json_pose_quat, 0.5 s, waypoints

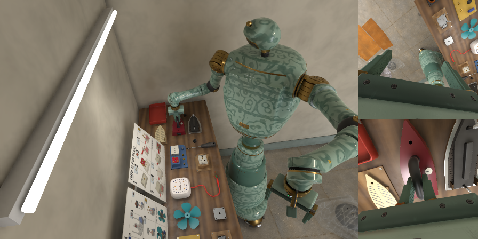R 168 -516 925, -1 -1 -100, -69 72 0, 18. L 548 364 1314, 0 0 -100, 0 -100 0, 110. Base. Camera 969 378 2037, -50 -54 -68, -66 74 -11
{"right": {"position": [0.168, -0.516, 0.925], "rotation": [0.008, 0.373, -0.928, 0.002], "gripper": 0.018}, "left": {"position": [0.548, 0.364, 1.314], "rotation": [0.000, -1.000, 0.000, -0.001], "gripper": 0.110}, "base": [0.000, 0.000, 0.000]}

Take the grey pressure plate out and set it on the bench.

{"right": {"position": [0.167, -0.516, 0.939], "rotation": [0.007, 0.373, -0.928, 0.002], "gripper": 0.038}}
